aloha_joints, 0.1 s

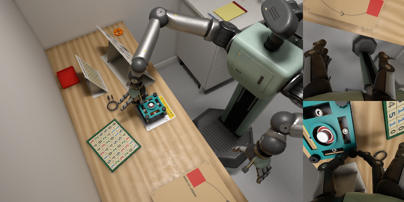R joints 113 46 -119 91 -75 13 147, 582 -334 121, 5 -1 -100, 97 -25 5, 20, tips 0 -22 144, 23 103 128, 0 16 148, -23 103 128. L joints 151 47 -132 120 -78 36 -118, 440 281 278, 0 0 -100, 0 -100 0, 126, tips 0 76 145, 23 -74 147, 0 -74 147, -23 -74 147. Torso joints 698. Base. Camera 888 263 1222, -29 -43 -86, -80 61 -4
[2.630, 0.823, -2.301, 2.094, -1.359, 0.628, -2.061, 1.00, 0.000, 0.076, 0.145, 0.023, -0.074, 0.147, 0.000, -0.074, 0.147, -0.023, -0.074, 0.147, 1.973, 0.806, -2.084, 1.580, -1.317, 0.234, 2.565, 0.16, 0.000, -0.022, 0.144, 0.023, 0.103, 0.128, 0.000, 0.016, 0.148, -0.023, 0.103, 0.128, 0.698, 0.000, 0.000, 0.000]

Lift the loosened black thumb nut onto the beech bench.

[2.630, 0.824, -2.301, 2.095, -1.359, 0.627, -2.061, 1.00, 0.000, 0.076, 0.145, 0.023, -0.074, 0.147, 0.000, -0.074, 0.147, -0.023, -0.074, 0.147, 2.001, 0.806, -2.127, 1.592, -1.275, 0.259, 2.116, 0.04, 0.000, -0.017, 0.142, 0.023, 0.103, 0.128, 0.000, 0.009, 0.145, -0.023, 0.103, 0.128, 0.698, 0.000, 0.000, 0.000]
